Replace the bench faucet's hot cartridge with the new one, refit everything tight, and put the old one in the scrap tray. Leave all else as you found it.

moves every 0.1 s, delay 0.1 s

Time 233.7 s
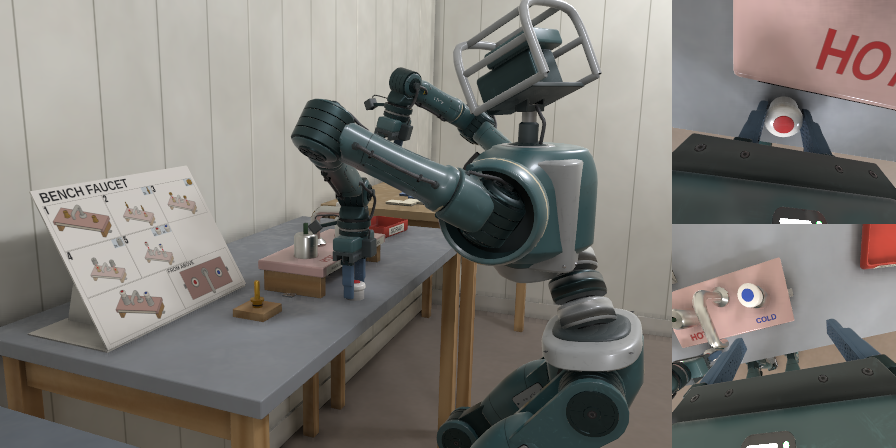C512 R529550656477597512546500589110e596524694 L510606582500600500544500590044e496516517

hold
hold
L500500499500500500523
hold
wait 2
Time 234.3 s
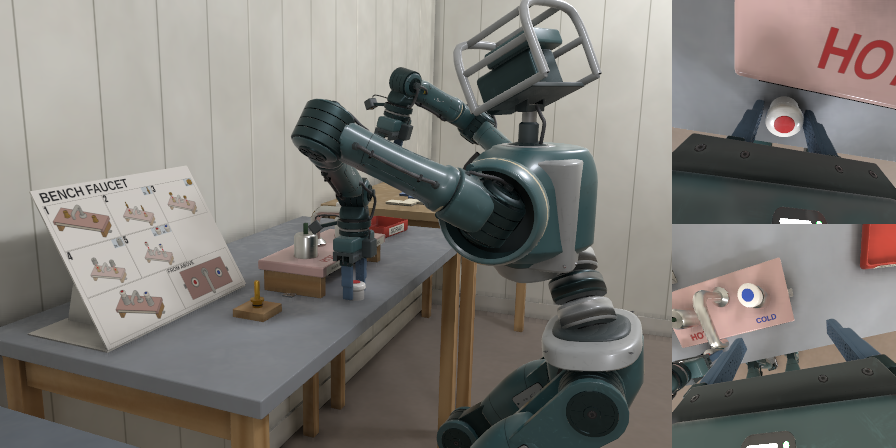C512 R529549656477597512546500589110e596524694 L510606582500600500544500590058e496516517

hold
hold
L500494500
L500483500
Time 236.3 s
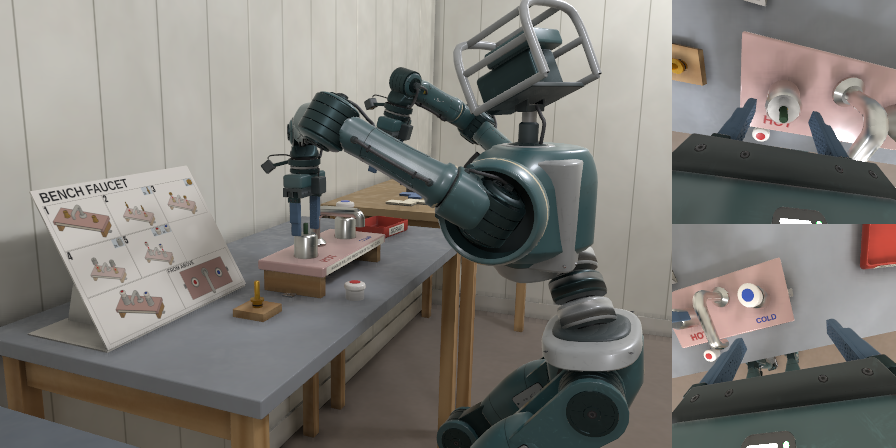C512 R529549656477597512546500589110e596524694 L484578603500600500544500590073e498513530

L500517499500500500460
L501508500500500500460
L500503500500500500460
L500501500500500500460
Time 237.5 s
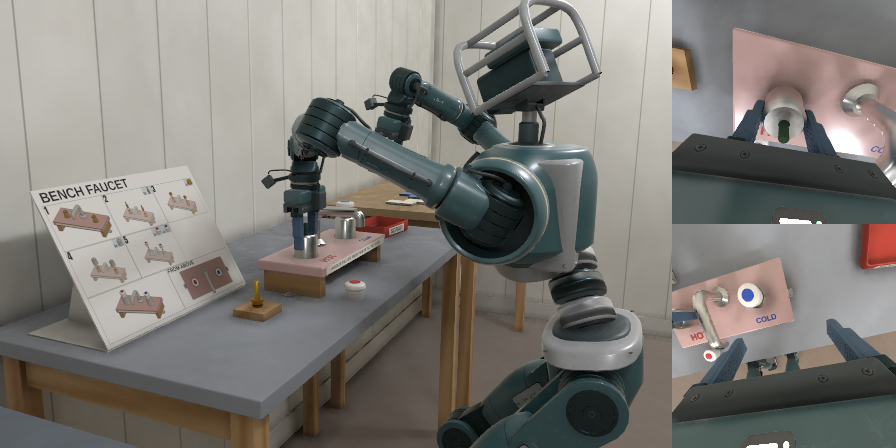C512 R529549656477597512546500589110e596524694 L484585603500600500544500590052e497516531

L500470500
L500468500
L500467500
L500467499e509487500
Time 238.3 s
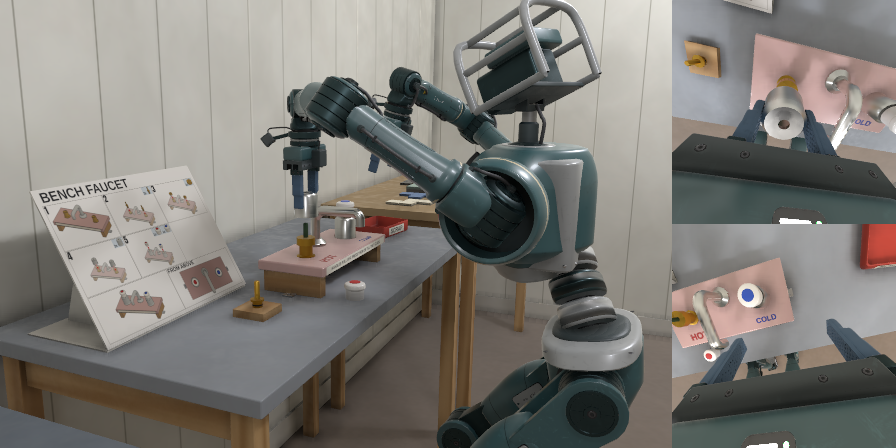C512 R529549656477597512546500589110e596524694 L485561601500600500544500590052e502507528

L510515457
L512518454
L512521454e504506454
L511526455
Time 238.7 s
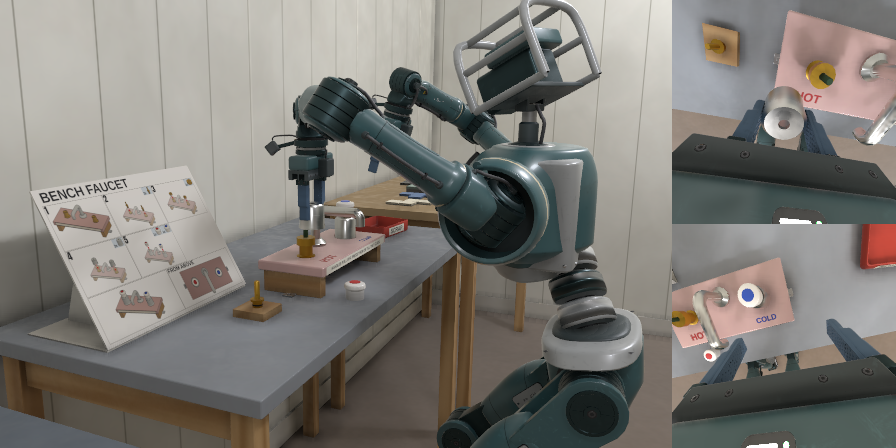C512 R529549656477597512546500589110e596524694 L489566583500600500544500590052e501508509

L510534462
L508540472
L505547483e495517487
L502547493e492515499
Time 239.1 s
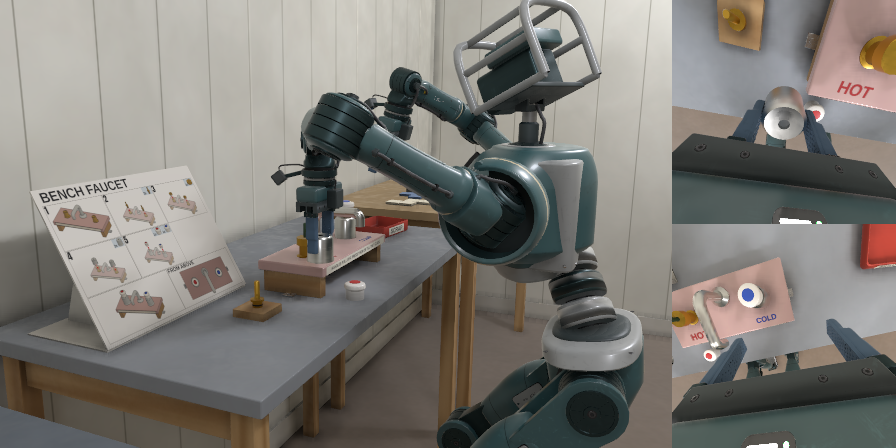C512 R529549656477597512546500589110e596524694 L493581567500600500544500590052e502515493

L500540499e492512504
L500531500
L500522500
L500516500
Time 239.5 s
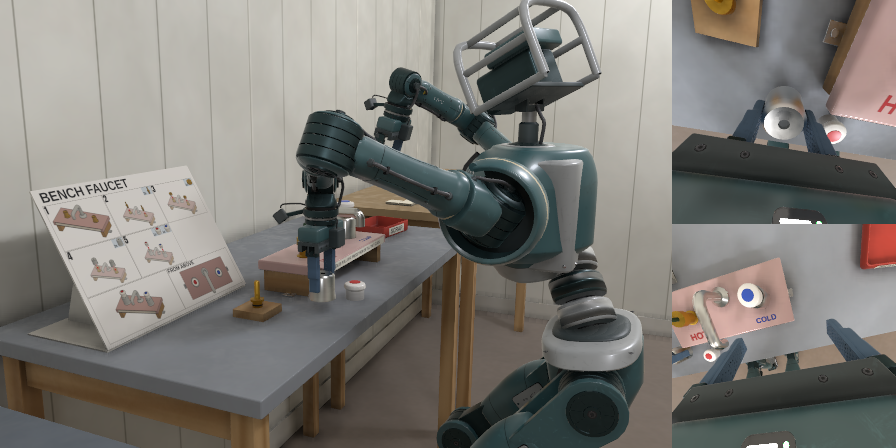C512 R529550656477597512546500589110e596524694 L494598565500600500544500590052e499520494

L500508500
hold
L500501500
hold
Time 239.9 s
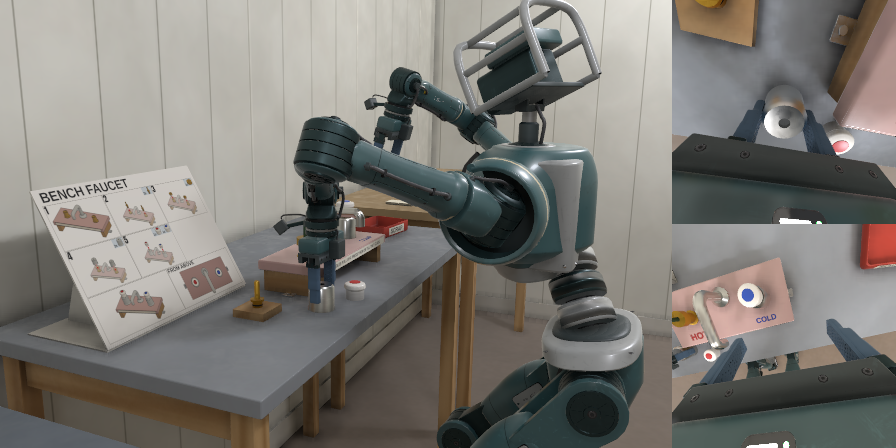C512 R529549656477597512546500589110e596524694 L494603565500600500544500590051e498522494

L500501500500500500521
hold
hold
hold
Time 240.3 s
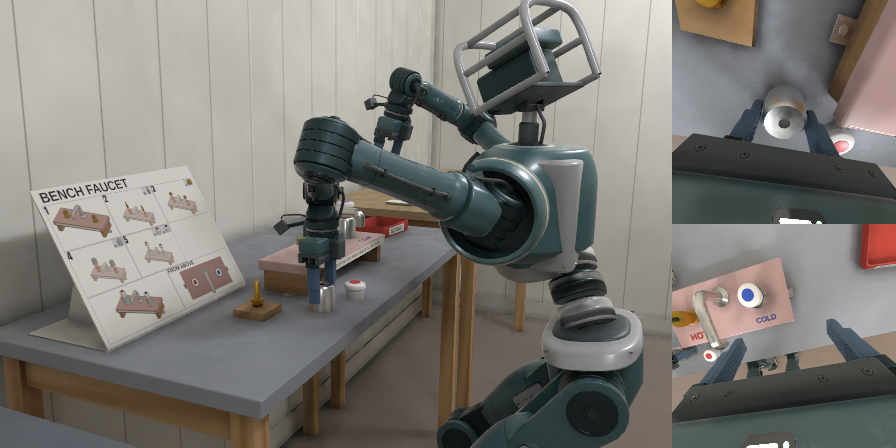C512 R529550656477597512546500589110e596524694 L494603565500600500544500590061e498522495

hold
hold
L500498500
L500488500
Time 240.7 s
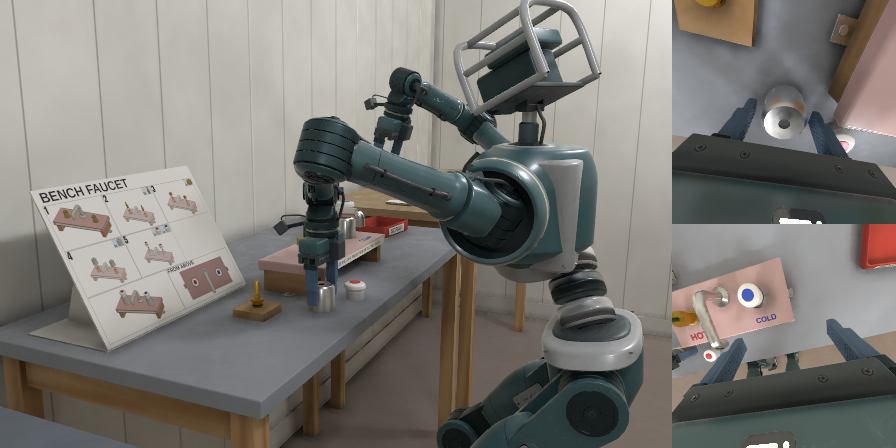C512 R529549656477597512546500589110e596524694 L494603565500600500544500590072e498522495

L500476501
L499463502
L498455504500500500488e510482498
L497455511500502500500e508480506
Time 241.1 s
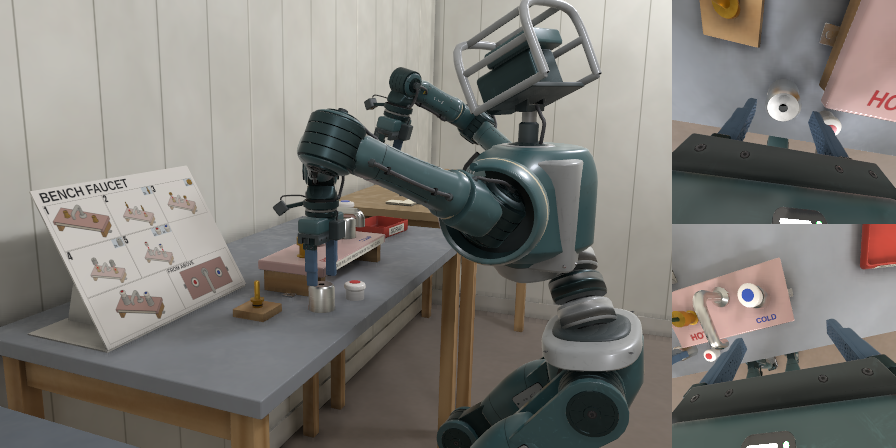C512 R529549656477597512546500589110e596524694 L493590565500600500544500590072e500519493

L495458519500505500500e504483515
L494467525500510499500e499488523
L493476528500515499500e496492527
L491482533500518500500e495494533
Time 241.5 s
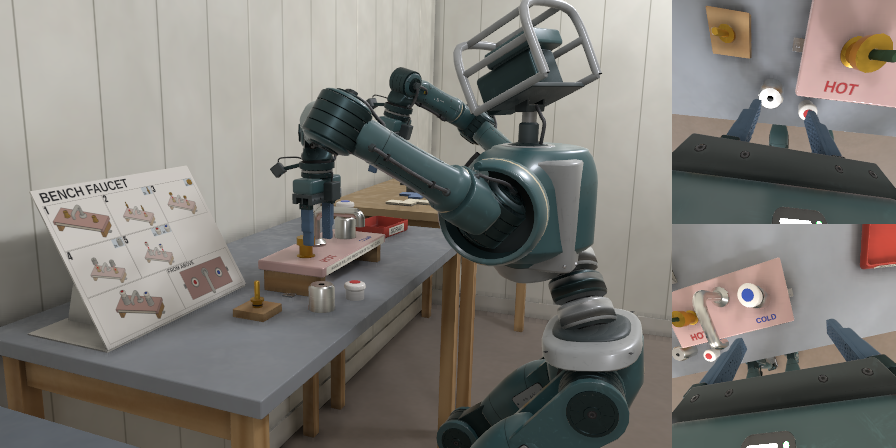C512 R529549656477597512546500589110e596524694 L491574574501600500554500584060e502512499

L490485538500518501500
L490486540500518501500
L490488539500518500500
L491492535501517500500
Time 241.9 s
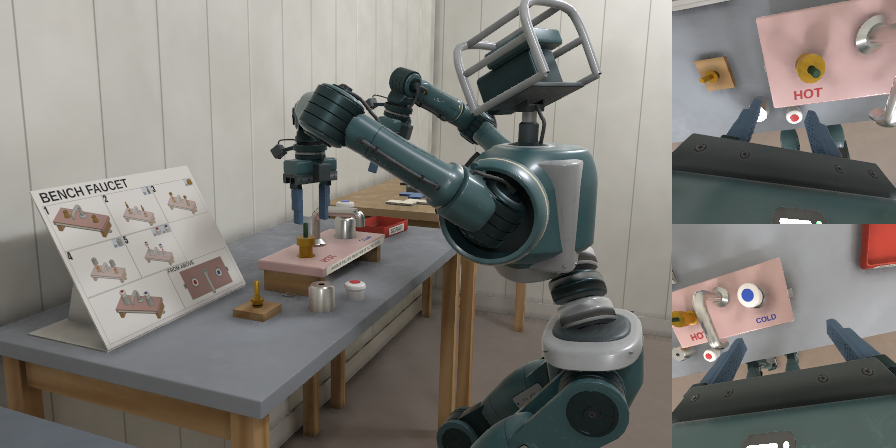C512 R529549656477597512546500589110e596524694 L487567590500600500575500566060e499510514

L492498530501514500500
L494507521500509500500
L496518514500505501500
L498528507e496508506
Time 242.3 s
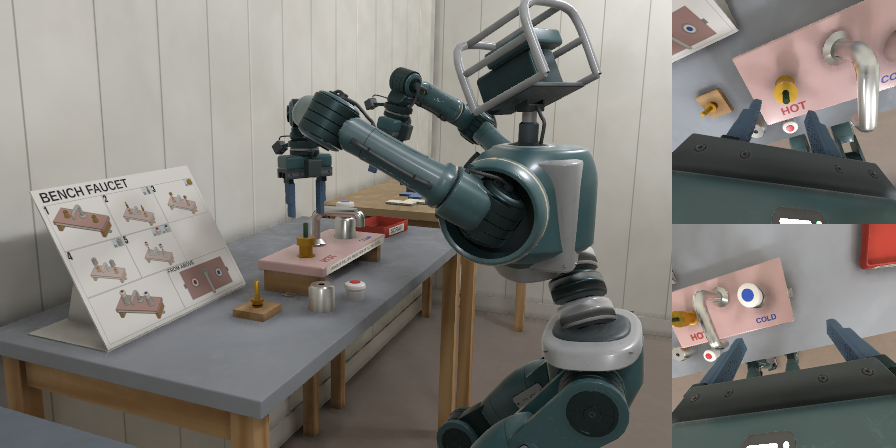C512 R529549656477597512546500589110e596524694 L484568602501600500586500552060e498513528

L500534501e495509501
L501529499
L500521500500500500460
L500512500500500500460
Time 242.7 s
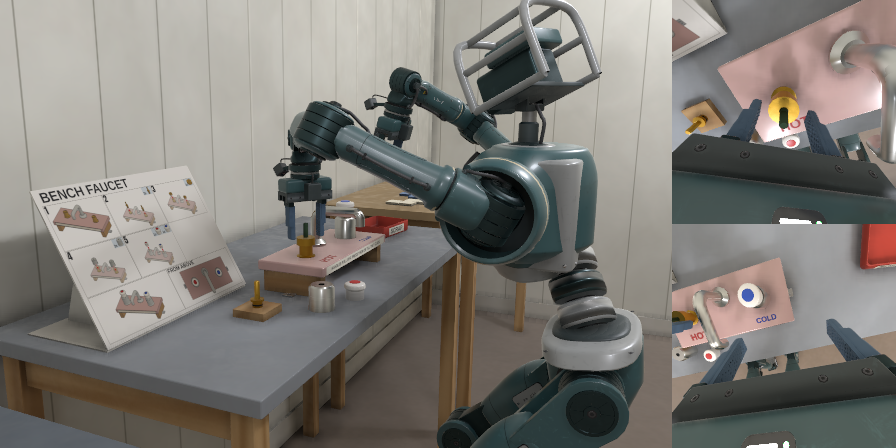C512 R529549656477597512546500589110e596524694 L484581603500600500586500551060e496517529

L500506500500500500460
L500501500500500500460
L500500500500500500460
L500500500500500500490
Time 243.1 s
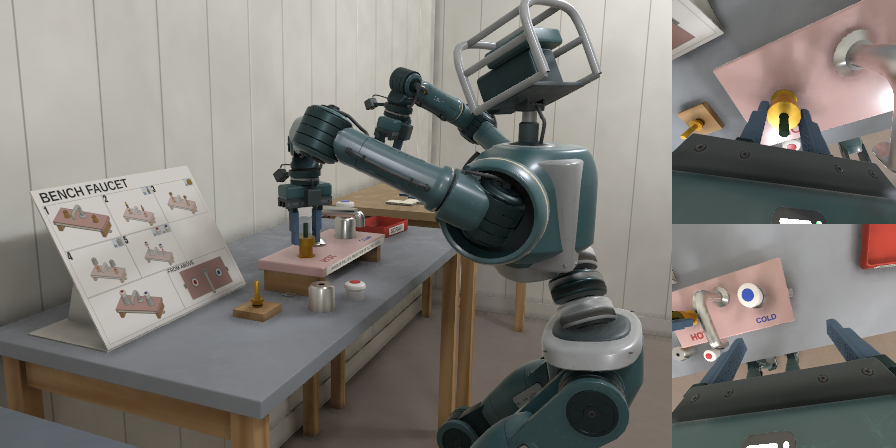C512 R529549656477597512546500589110e596524694 L484583603500600500586500551041e495519530

L500500500500500500490
L500500500500500500490
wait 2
L500500500500477500500
L500500500500453500500e505490502
L500500500500445500500
L500500500500444500500
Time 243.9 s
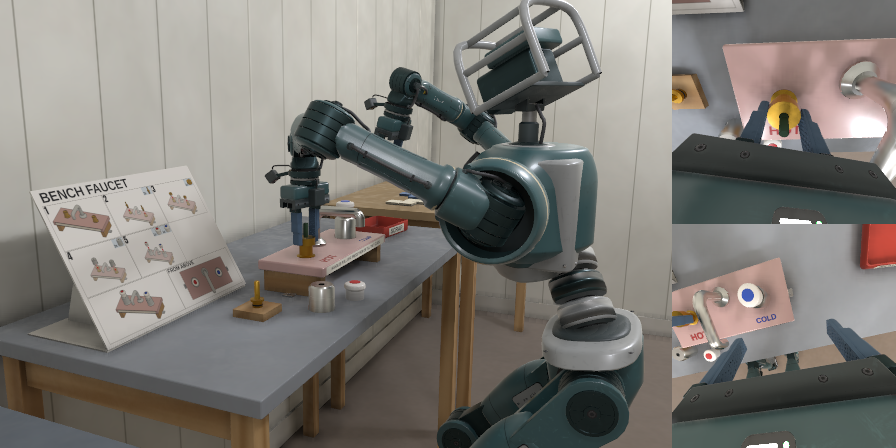C512 R529549656477597512546500589110e596524694 L484583603500600500556500583041e496517530

L500500500500445500500e508488504
L500500500500446500500
L500500500500444500500
L500500500500444500500e509486506
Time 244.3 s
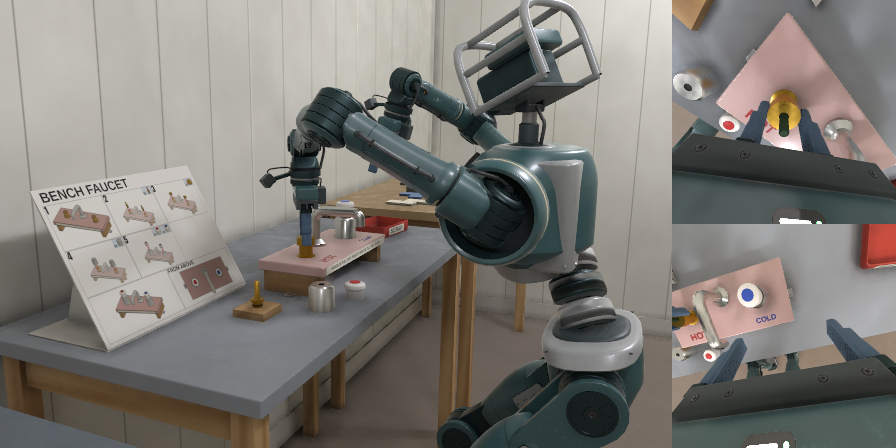C512 R529549656477597512546500589110e596524694 L484583603500600500477500597041e499512531

L500500500499445500500
L500500500499445500500e505494504
L500500500499444500500
L500500500500445500500e501499501
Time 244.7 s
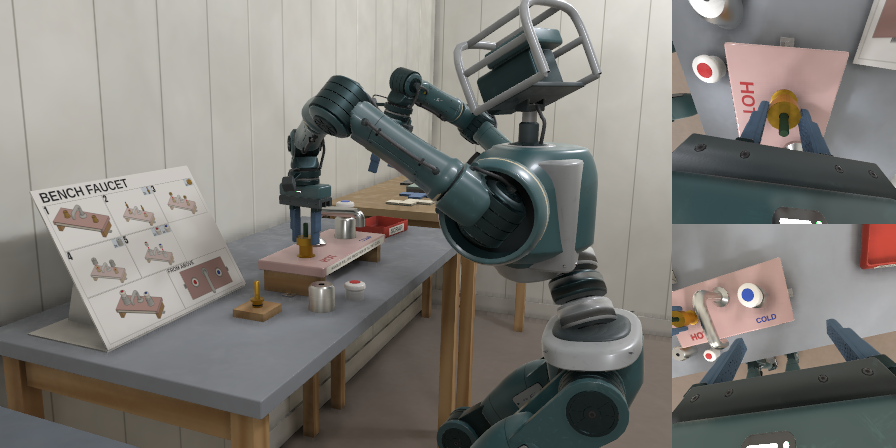C512 R529550656477597512546500589110e596524694 L484583603500600500412499548041e503507533

L500500500500445500500e498502500
L500500500500444499500e500500501
L500500500500445499500e499501501
L500500500500445499500e499501501
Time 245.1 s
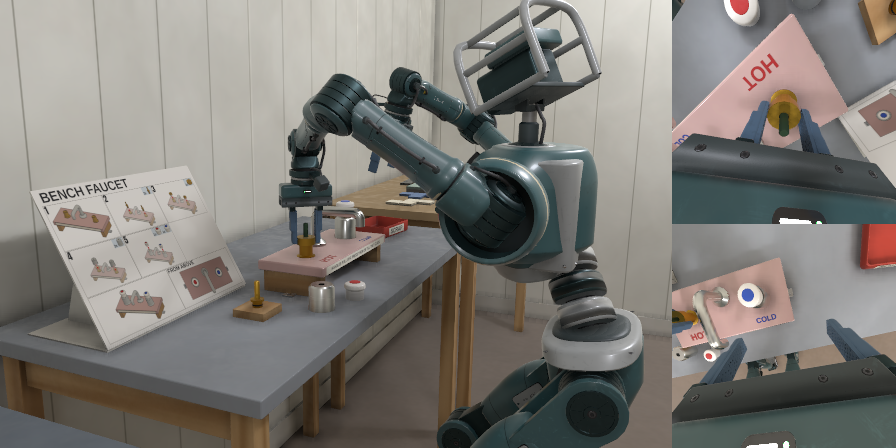C512 R529549656477597512546500589110e596524694 L484583603499600500406499467041e503507534

L500500500500445499500e499501501
L500500500500444499500e498503499
L500500500500444500500e499502500
L500500500500449500500e498502500
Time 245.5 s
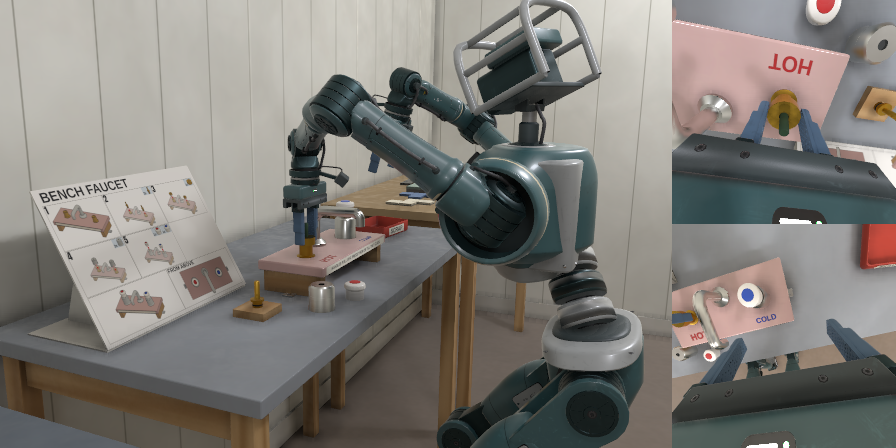C512 R529550656477597512546500589110e596524694 L484582603500600500461500408041e503507534

L500500500500468500500
L500500500500488500500
hold
hold
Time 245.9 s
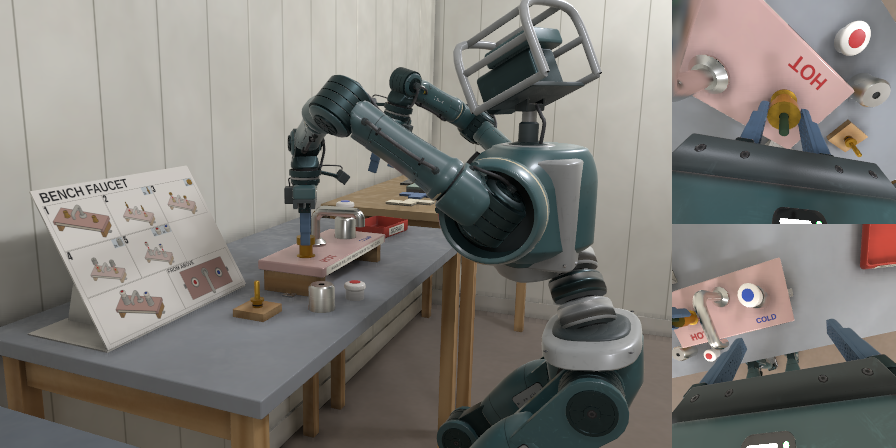C512 R529549656477597512546500589110e596524694 L484582603500600500499500400041e503507533

L500500500500523500510
L500500500500547500509
L500500500500555500500
L500500500500556500500
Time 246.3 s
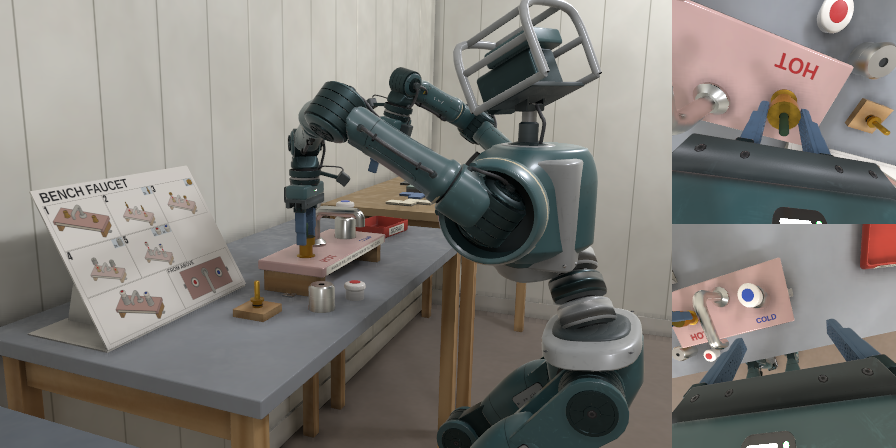C512 R529549656477597512546500589110e596524694 L484582603499600500456500410041e501510532

L500500500500555500500
L500500500500555500500e494510497
L500500500500555499500
L500500500500554499500
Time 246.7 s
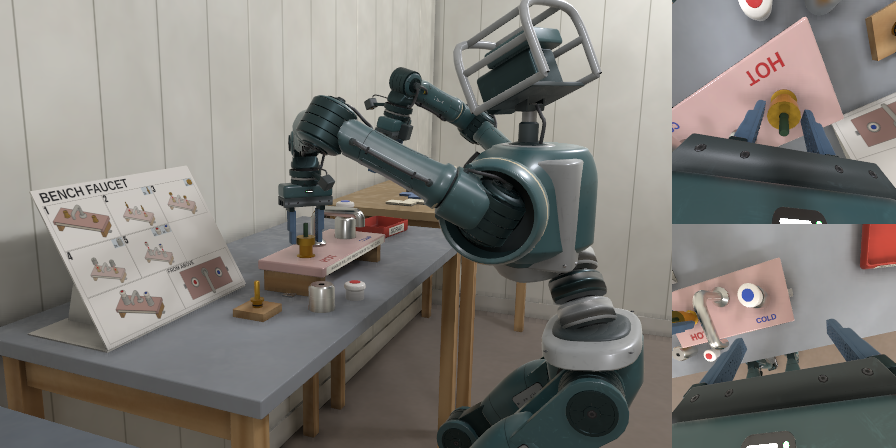C512 R529549656477597512546500589110e596524694 L484582603499600500404499472050e497515530

L500501500500555500500
L501500500501556500500e496508498
L501500500501555500500
L500500500500555500500
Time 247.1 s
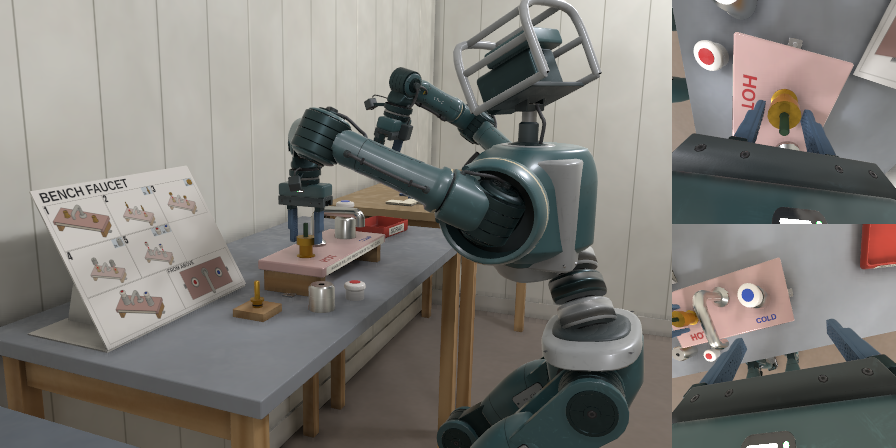C512 R529550656477597512546500589110e596524694 L484582603500600500415500552050e495520529

L500501500500555500500
L500500500500555500500e497508499
L500500500500556500500
L500500500500555500500
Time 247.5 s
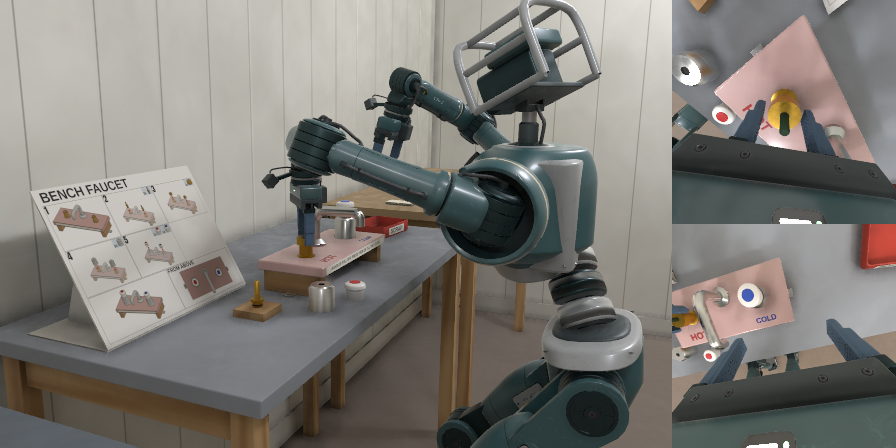C512 R529550656477597512546500589110e596524694 L484582603500600500481500598050e493524528

L500500500500555500500
L500500500500555500500e498506500
L500500500500556500500
L500500500500548500460
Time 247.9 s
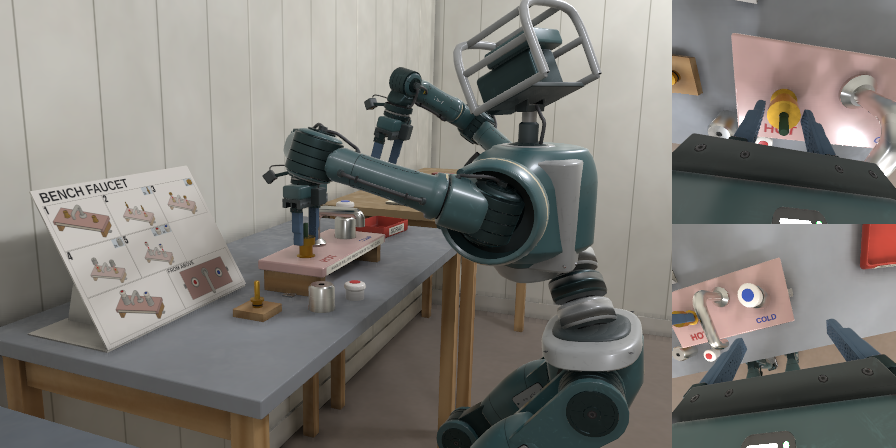C512 R529549656477597512546500589110e596524694 L484582603500600500560500580050e492528528

L500501500500509500460
L500500500500468500460e502493500
L501499500500448500460
L501499500500444500500
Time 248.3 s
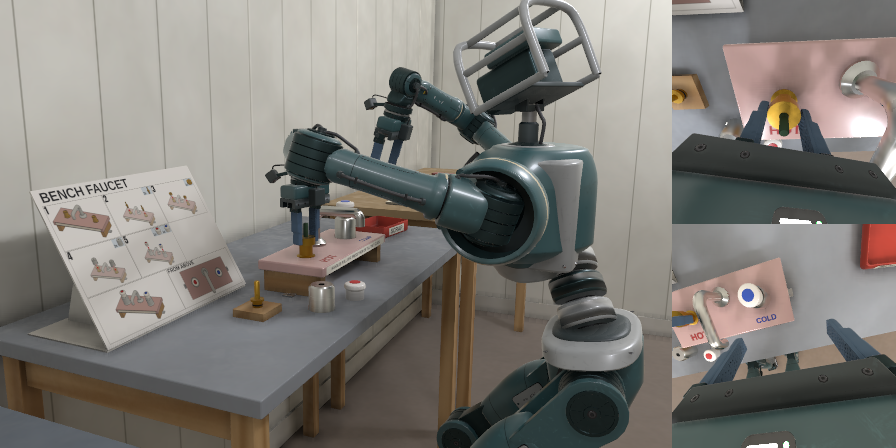C512 R529549656477597512546500589110e596524694 L484583603500600500557500582041e492528528

L501499500500444500500
L501499500500445500500e504489501
L501499500500445500500
L501499500500445500500
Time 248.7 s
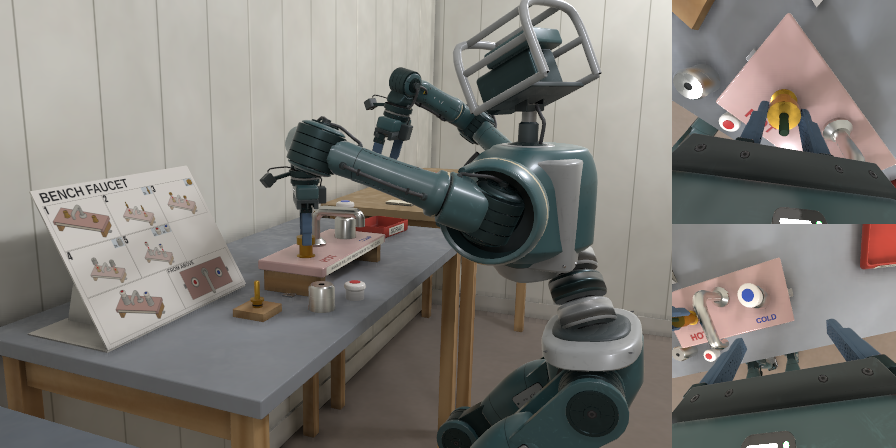C512 R529550656477597512546500589110e596524694 L484583603500600500477500597041e493524528

L501499500500444500500
L501499500500444500500e505489502
L501499500500444500500
L501499500500444500500
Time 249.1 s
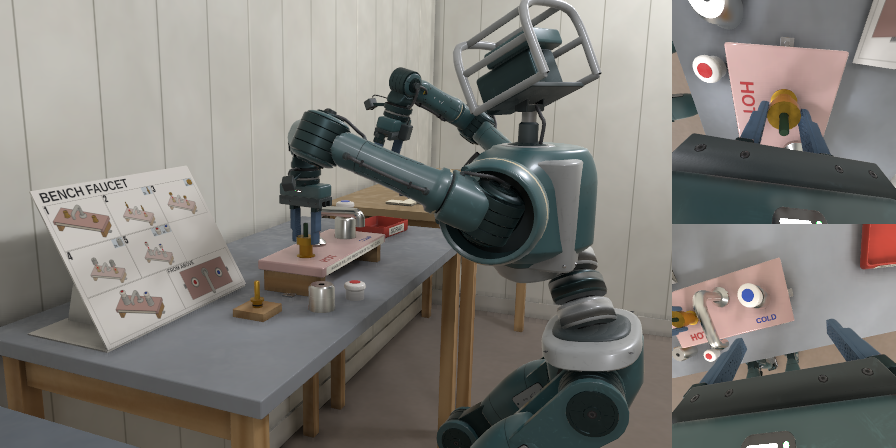C512 R529550656477597512546500589110e596524694 L484582603499600500412499547041e495521529

L501499500500445499500
L501499500500446499500e506488503
L501499500499444499500
L501499500499445499500
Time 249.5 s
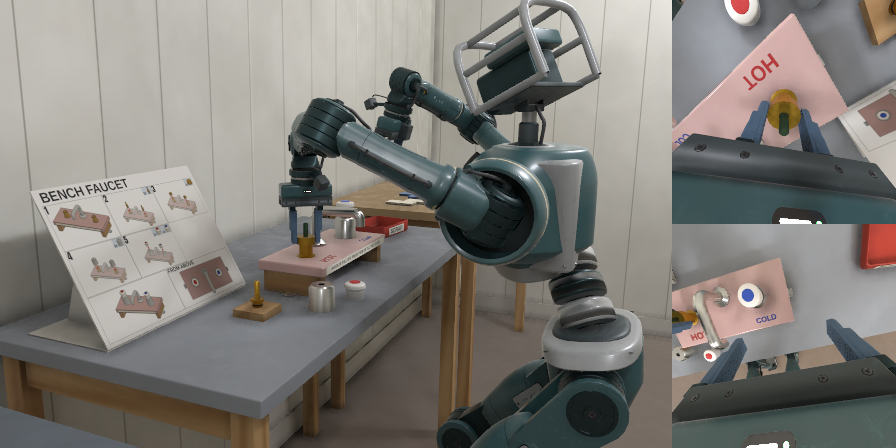C512 R529549656477597512546500589110e596524694 L484582603499600500406499467041e497516530

L501499500500445500500
L501499500500445500500e509487504
L501499500500444500500
L501499500500444500500
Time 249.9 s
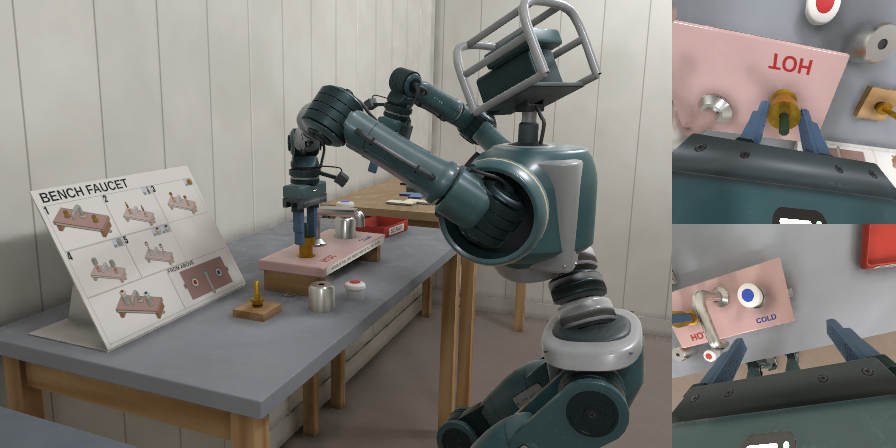C512 R529550656477597512546500589110e596524694 L484582603500600500462500408041e500511532

L501499500500445500500
L501499500500445500500e505493503
L501499500499445500500e501498501
L501499500500445499500e501499501
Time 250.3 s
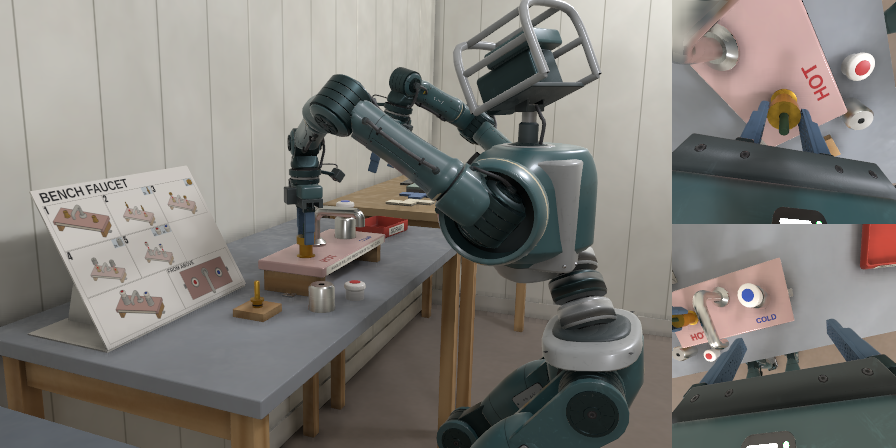C512 R529549656477597512545500589110e596524694 L484582603500600500543500410041e503507533

L501499500500445500500e500500500
L501499500499447500500
L501499500500467499500
L501499500500489499500
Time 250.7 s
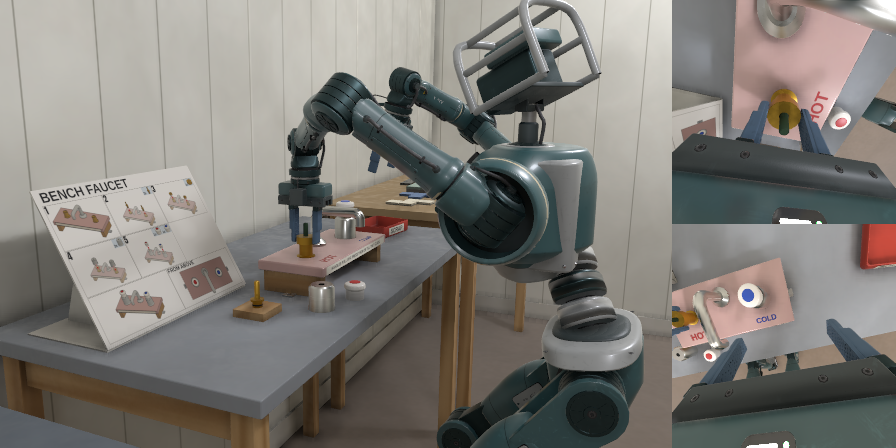C512 R529549656477597512546500589110e596524694 L484582603500600500594500465041e504506534

hold
hold
L501500500500524499510
L501500500500547499509
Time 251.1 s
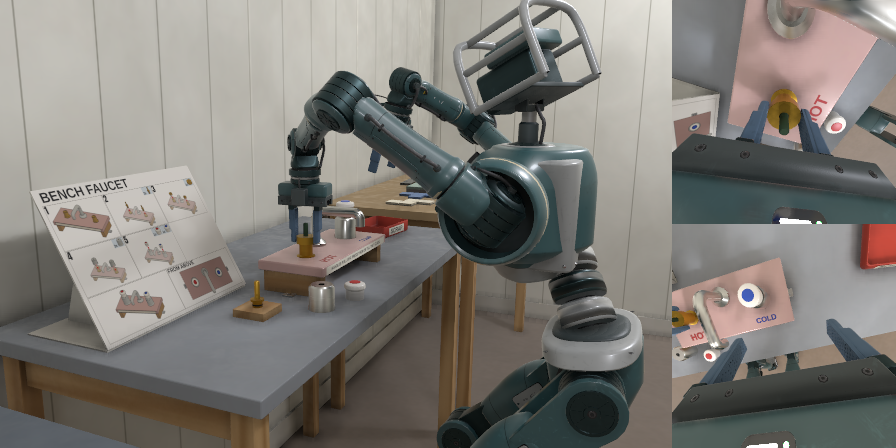C512 R529549656477597512546500589110e596524694 L484582603500600500593500464041e504505534

L500500500500554500500
L499500499500555500500
L500500499500555500500
L500500500500556500500
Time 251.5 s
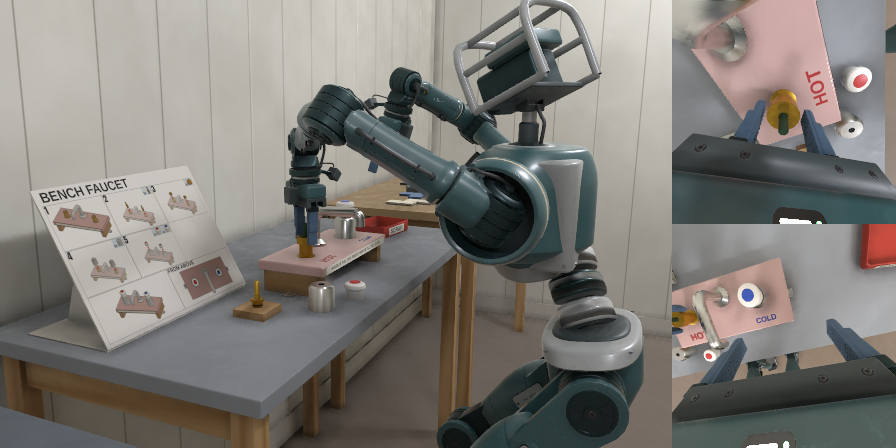C512 R529549656477597512546500589110e596524694 L484582603500600500538500408050e500511532

L500500500500556500500
L500500500500556500500
L500500500501555500500e495509498
L500500500501555500500
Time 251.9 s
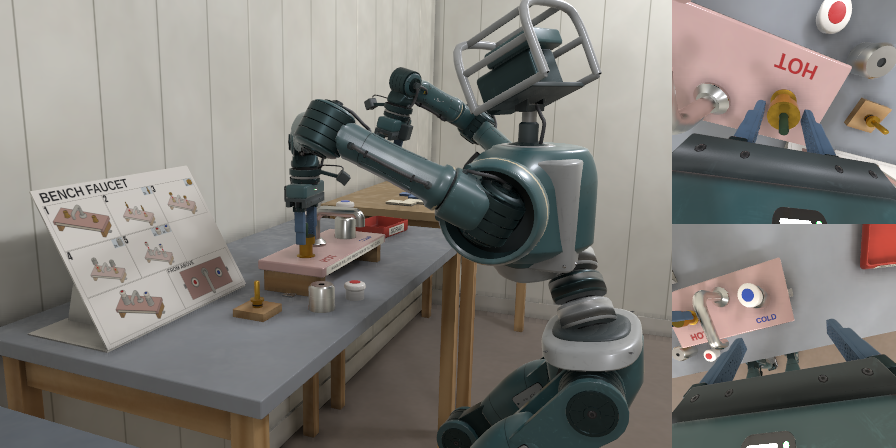C512 R529549656477597512546500589110e596524694 L484582603500600500457500410050e497516530

L500500500500555500500
L500501500500556500500
L499500501500555500500
L500500500500555500500e497507500
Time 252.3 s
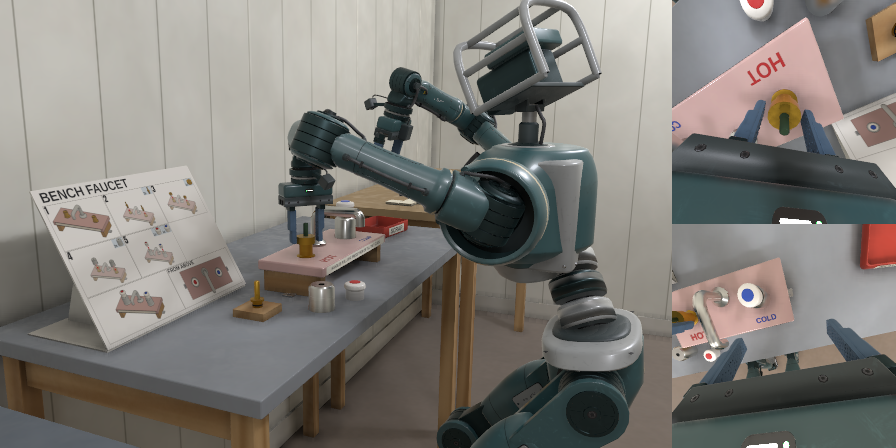C512 R529549656477597512546500589110e596524694 L484582603500600500404500472050e494521529

L500500500500555500500
L500500500500555500500
L500500500500556500500
L500500500500555500500
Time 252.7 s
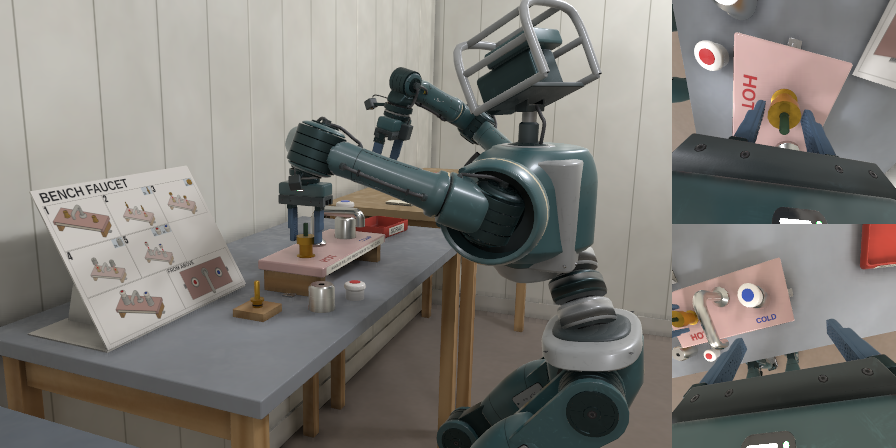C512 R529549656477597512546500589110e596524694 L484582603500600500415500552050e493525529

L501500500500555499500e498506499
L500500500500555499500
L500500501501555500500
L500501500501555500500
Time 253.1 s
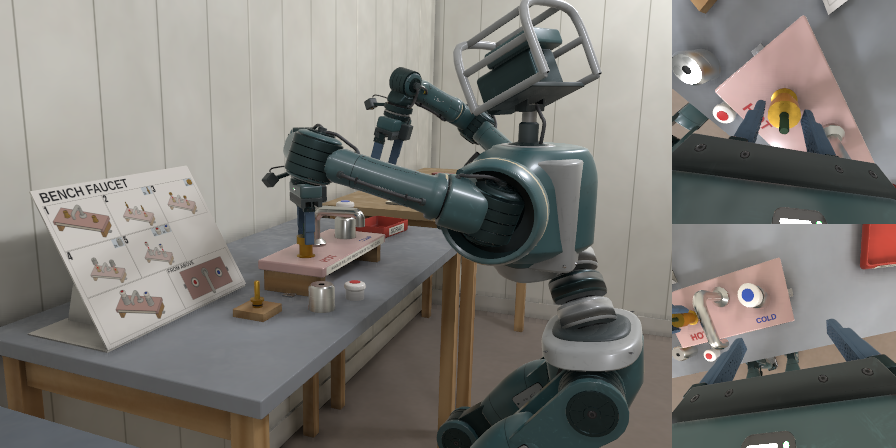C512 R529549656477597512546500589110e596524694 L484582603500600500481500598050e492528528

L500500500500555500500
L500500500500555500500e499504501
L500500500500556500500
L500500500500548500460
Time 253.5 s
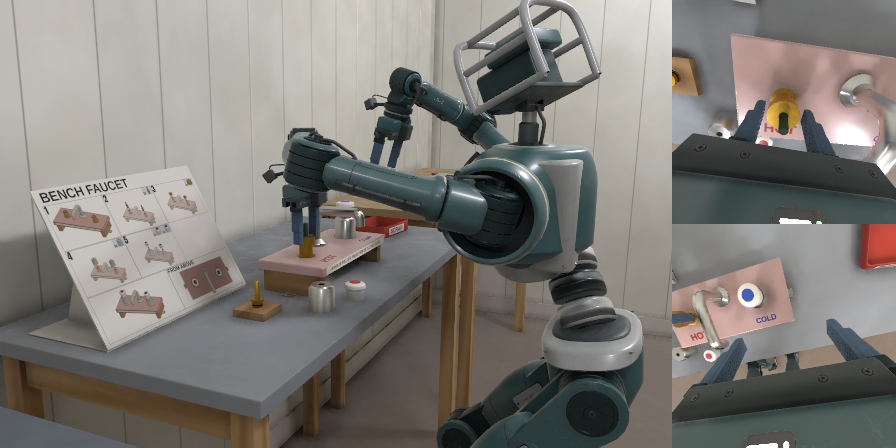C512 R529549656477597512546500589110e596524694 L484582603500600500560500580050e491531528

L500500500500510500460
L500500500500468500460
L501500500500448500490e502492499
L501500500500444500490
